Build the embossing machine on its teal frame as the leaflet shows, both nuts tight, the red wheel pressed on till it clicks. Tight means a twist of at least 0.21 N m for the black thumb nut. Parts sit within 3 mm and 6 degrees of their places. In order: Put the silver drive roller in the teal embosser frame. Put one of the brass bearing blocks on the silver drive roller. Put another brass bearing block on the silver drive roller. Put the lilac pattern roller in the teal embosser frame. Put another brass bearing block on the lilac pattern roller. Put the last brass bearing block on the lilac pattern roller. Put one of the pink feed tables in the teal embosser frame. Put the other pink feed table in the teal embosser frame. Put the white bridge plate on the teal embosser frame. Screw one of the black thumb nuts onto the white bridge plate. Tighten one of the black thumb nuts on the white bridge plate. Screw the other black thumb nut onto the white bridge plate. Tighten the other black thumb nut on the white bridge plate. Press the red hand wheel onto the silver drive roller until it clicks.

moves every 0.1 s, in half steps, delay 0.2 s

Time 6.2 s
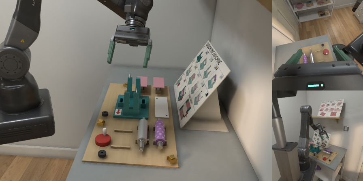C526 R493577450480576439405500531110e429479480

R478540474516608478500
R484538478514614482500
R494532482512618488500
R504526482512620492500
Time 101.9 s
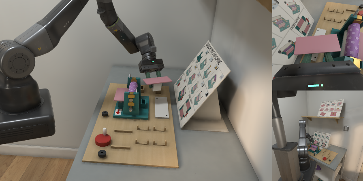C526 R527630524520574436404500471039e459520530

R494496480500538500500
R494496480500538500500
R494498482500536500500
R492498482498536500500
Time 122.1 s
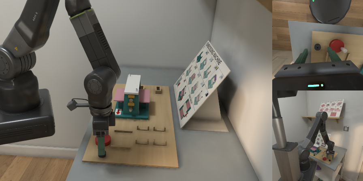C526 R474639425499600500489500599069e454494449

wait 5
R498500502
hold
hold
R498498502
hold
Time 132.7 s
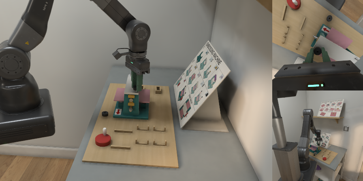C526 R503616489501600500458500591026e443487486

R498500498500604500500
R498500498500604500500
R498500498500604500500
R498500498500604500500
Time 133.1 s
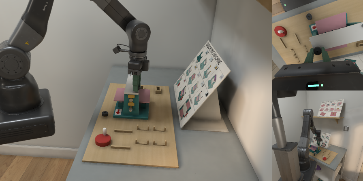C526 R503616489500600500535500594026e443487486

R498500498500604498500
R498500498500604498500
R498500498500604500500
R498500498502604500500
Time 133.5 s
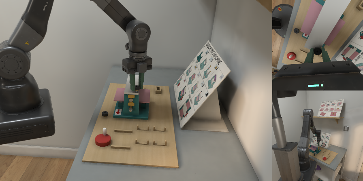C526 R503616489501600500591499541026e443486486

R498500498500604500500
R498500498500604500500
R498500498500604500500
R498500498500598500500
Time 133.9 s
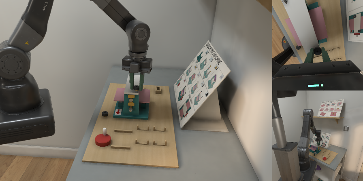C526 R503616489501600500593500463026e443486486

R498500498500560500500
R498500498500520500500
hold
hold
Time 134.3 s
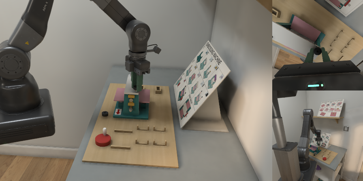C526 R503616489501600500551500414026e443486486

R498500498498500500510
R498500498498500500507
hold
hold
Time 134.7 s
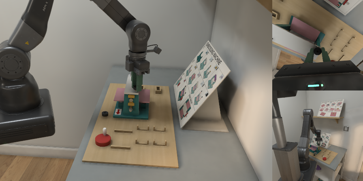C526 R503616489501600500550500413027e443486486

R498500500500476500500
R498500500500434500500
R498498500500406500500
R498498500500398498500
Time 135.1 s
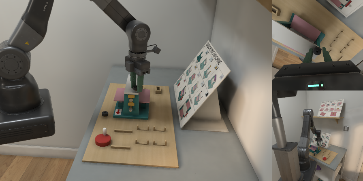C526 R503617489500600500562500421033e444487486

R498498500500398498500
R498498500500396500500
R498498500498396500500
R498500500498398500500
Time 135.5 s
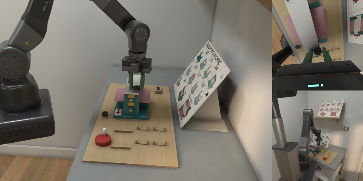C526 R503617489501600500599499487033e443486486

R498500500500398500500
R500498500500398500500
R498498500500398500500
R498498500500396500500
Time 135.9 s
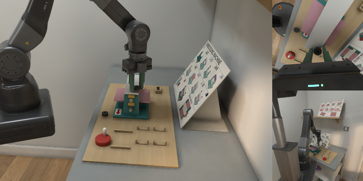C526 R503617489501600500580499561033e444487486

R498498498498396500500
R498500498498398500500
R498500500500398500500
R498498500500398500500
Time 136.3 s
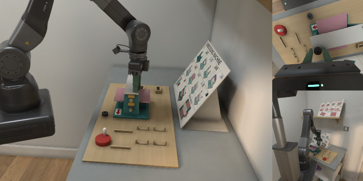C526 R503617489501600500513500599033e444487486

R498498500500398500500
R498498500500396500500
R498500500498396498500
R498500500498398498500
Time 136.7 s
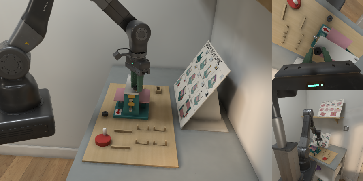C526 R503617489500600501439500580033e444487486

R498498500500398500500
R498498498500398500500
R498498498498398500500
R498498500498396500500
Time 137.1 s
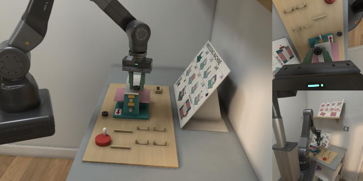C526 R503617489500600500401500513033e444487486

R498500500500396500500
R498500500500398500500
R498498498500398500500
R498498500500398500500
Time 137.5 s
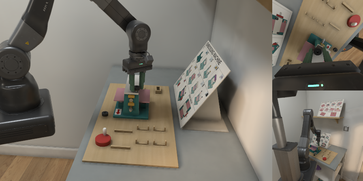C526 R503617489500600500421500439033e444487486

R498498500500398498500
R498498500500396498500
R498498498500420500500
R498500500500462500500
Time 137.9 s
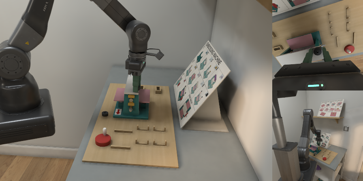C526 R503617489501600500487500401033e444487486

R498500500
hold
hold
R498498500500502500467
hold
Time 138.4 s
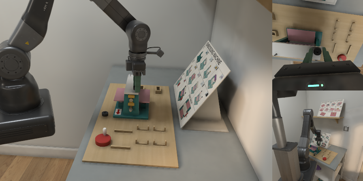C526 R503617489501600500514500401033e444487486

hold
hold
hold
hold
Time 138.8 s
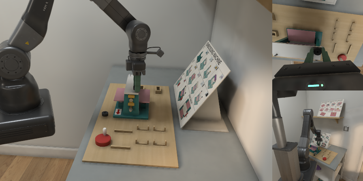C526 R503617489501600500513500401026e444487486

R498498498500522500500
R498498498500564500500
R498498498500594500500
R498498498500602500500
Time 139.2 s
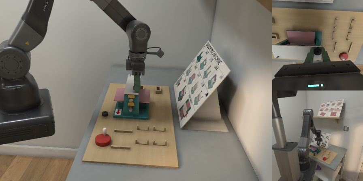C526 R503617489501600500499500400026e444487486

R498498498500602500500
R498498498500604500500
R498498498500604500500
R498498500500602500500
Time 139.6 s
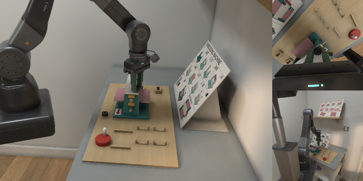C526 R503617489501600500430500429026e444487486

R498498500502602500500
R498498500502604500500
R498498498500604500500
R498498498500602500500
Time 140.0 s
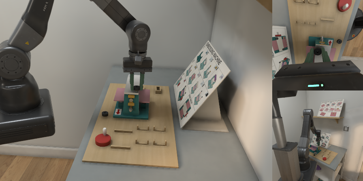C526 R503617489501600500400501500026e444487486

R498498500502602500500
R498498500502604500500
R498498500502604500500
R498498498502602500500
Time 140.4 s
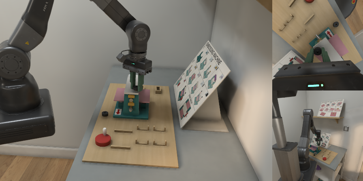C526 R503617489501600500429500570026e444487486

R498498498502602500500
R498498498502604500500
R498498498502604500500
R498498498502602500500
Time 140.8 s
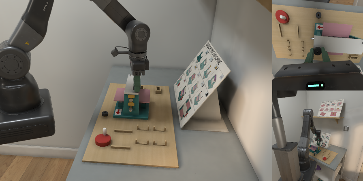C526 R503617489501600500500500600026e444487486

R498498498502602500500
R498498498500604500500
R498498498500604500500
R498498498500604500500
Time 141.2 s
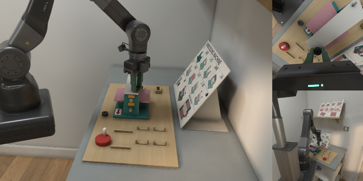C526 R503617489500600500570500571026e444487486

R498498498500604500500
R498498498500602500500
R498498498500602498500
R498498498500604498500
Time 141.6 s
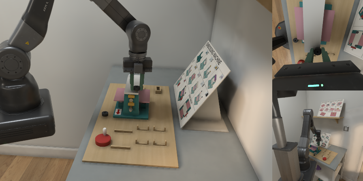C526 R503617489500600500600500500026e444487486

R498498498502604500500
R498498498502602500500
R498498498500578500500
R498498498500538500500
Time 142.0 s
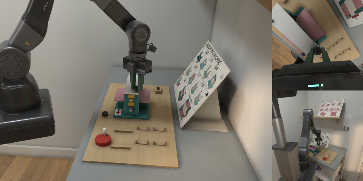C526 R503617489501600500570500429026e444487486

hold
hold
R498498498500500500510
R498498498500500500508
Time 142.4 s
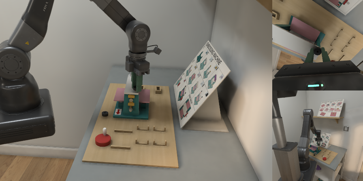C526 R503617489501600500549500413025e444487486

hold
hold
R498500500500492500500
R498500500498456500500
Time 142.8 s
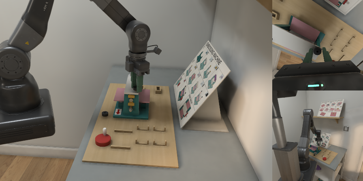C526 R503617489501600500549500413033e444487486

R498498500498416498500
R498498500500400500500
R498498500500398500500
R498500500500398500500
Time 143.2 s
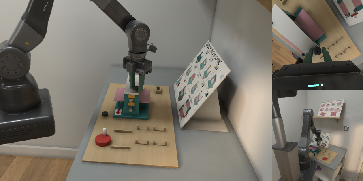C526 R503617489501600500581499441033e444487486

R498500500500398500500
R498498500500396500500
R498498500500396500500
R498498500500398500500
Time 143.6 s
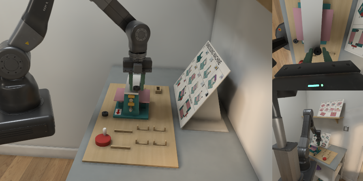C526 R503617489501600500599499515033e444487486

R498498498498398500500
R498498498498398498500
R498500500500398500500
R498500500500396500500
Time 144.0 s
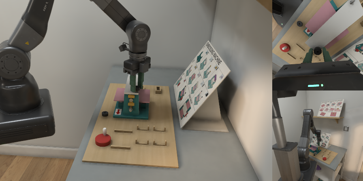C526 R503617489501600500559500581033e444487486

R498498500500396500500
R498498500500398500500
R498498500498398500500
R498500498498398500500
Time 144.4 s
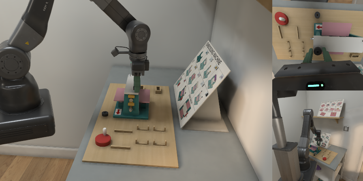C526 R503617489500600501484499599033e444487486

R498498500500398500500
R498498500500396500500
R498498500500396498500
R498500500500398498500
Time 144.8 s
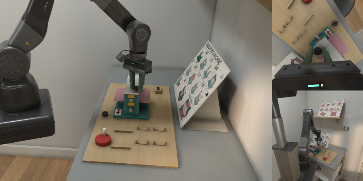C526 R503617489500600500419500559033e444487486

R498498498498398500500
R498498498498398500500
R498500500500398500500
R498500500500396500500
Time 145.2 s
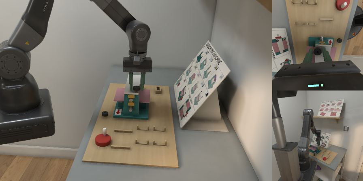C526 R503617489500600500401500485033e444487486

R498498500500396500500
R498498500500398500500
R498498498500406498500
R498498498500440498500
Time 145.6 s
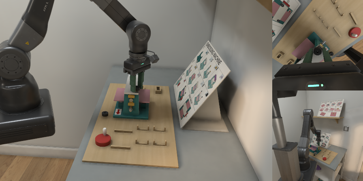C526 R503617489500600500441500419033e444487486

R498498500
hold
hold
R498500500500500500467
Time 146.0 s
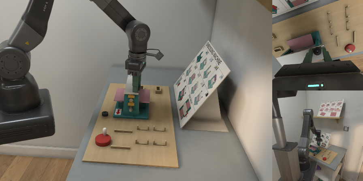C526 R503617489501600500474500404033e444487486

hold
hold
hold
R498498498500508500500
R498498498500544500500
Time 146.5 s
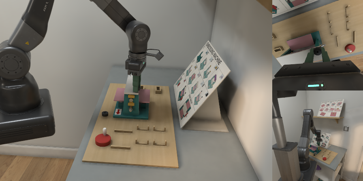C526 R503617489501600500474500404025e444487486

R498498498500582500500
R498498498500600500500
R498498498500602500500
R498498500500602500500
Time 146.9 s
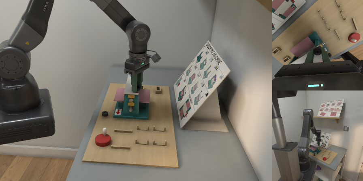C526 R503617489501600500436500423025e444487486

R498498500502602500500
R498498500502604500500
R498498500502604500500
R498498500502602500500
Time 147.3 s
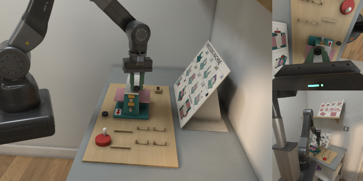C526 R503617489500600500400500490025e444487487

R498498500502602500500
R498498500502602500500
R498498500502604500500
R498498498502604500500
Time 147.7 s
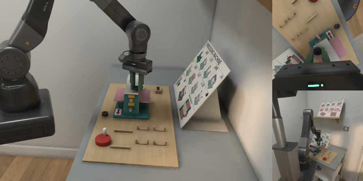C526 R503617489500600500423500563025e444487487

R498498498502602500500
R498498498502602500500
R498498500502604498500
R498498498502604498500
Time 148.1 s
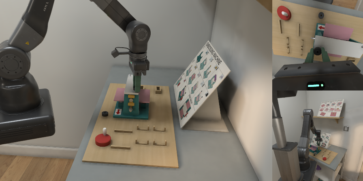C526 R503617489500600500490500599025e444487487

R498498498502602498500
R498498498502602498500
R498498498502602498500
R498498498502604498500
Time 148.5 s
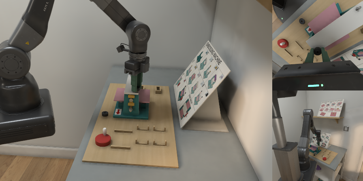C526 R503617489500600500563500577025e444487487

R498498498502604498500
R498498498502602498500
R498498498502602498500
R498498498500604498500
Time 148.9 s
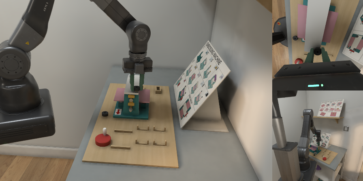C526 R503617489500600500600500510025e444487487

R498498498500604500500
R498498498502602500500
R498498498500594498500
R498498498500560500500
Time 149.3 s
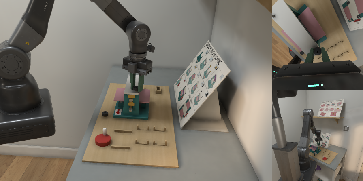C526 R503617489500600500577500436025e444487487

hold
hold
hold
R498498498500500500510
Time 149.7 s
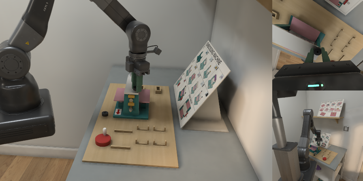C526 R503617489500600500549500413025e444487487

R498498498500500500508
hold
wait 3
R498498500500476498500
R498498500500434498500
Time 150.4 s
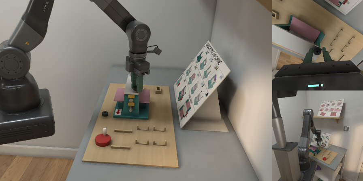C526 R503617489500600500549500413033e444487486

R498498500500406500500
R498500500498398500500
R498500500498398500500
R498498500500398500500
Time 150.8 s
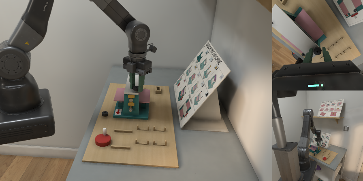C526 R503617489501600500581499441033e444487486

R498498500500398500500
R498498498500396500500
R498498500500396500500
R498500500500398500500
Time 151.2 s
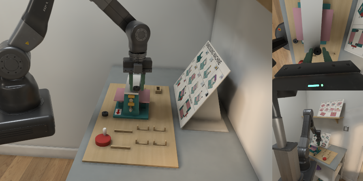C526 R503617489501600500599499515033e444487486

R498500500498398500500
R498498500498398500500
R498498500500396500500
R498498498500396500500
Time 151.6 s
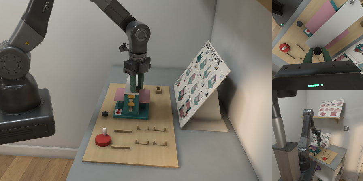C526 R503617489501600500559499581033e444487486

R498498498500398500500
R498498500500398500500
R498500500498398500500
R498500500498398498500
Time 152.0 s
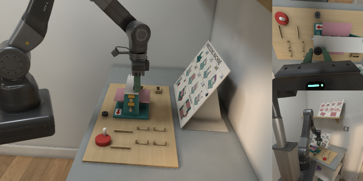C526 R503617489500600500484500599033e444487486

R498498500500396500500
R498498500500396500500
R498500498500398500500
R496498498500398500500
